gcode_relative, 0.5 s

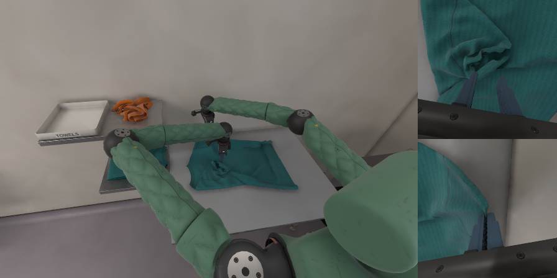R 963 238 174, 21 0 -98, 94 27 20, 3. L 732 173 123, 4 0 -100, 99 -12 4, 33. Base. Camera -29 343 966, 73 -9 -67, -11 -99 2

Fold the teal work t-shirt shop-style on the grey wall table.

T1 G91 G1 X7.8 Y-0.7 Z-4.8 A0.0 B0.0 C0.0 S0.0
T2 G91 G1 X7.7 Y-2.8 Z-29.5 A0.4 B1.6 C-18.0 S30.1
